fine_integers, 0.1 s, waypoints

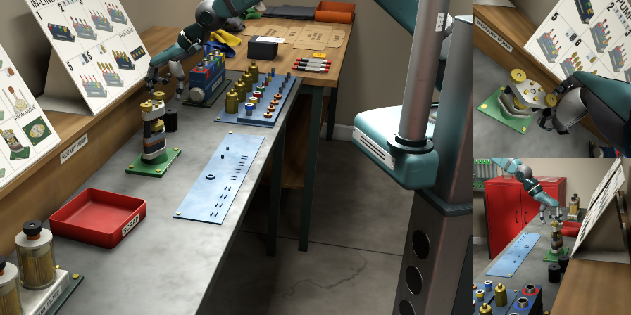R 435 570 978, 0 0 -100, 57 82 1, 34, tips 14 16 124, 14 85 126, 6 43 74. Base. Camera -980 820 1472, 86 -27 -42, -29 -96 3
43502,56951,97826,9323,29965,92,3352,1446,1570,12383,1366,8509,12552,648,4334,7426,0,0,0

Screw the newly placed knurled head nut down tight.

43636,56698,97831,9383,29941,67,1816,1454,1552,12387,1407,7265,12458,570,4328,7377,13,0,1
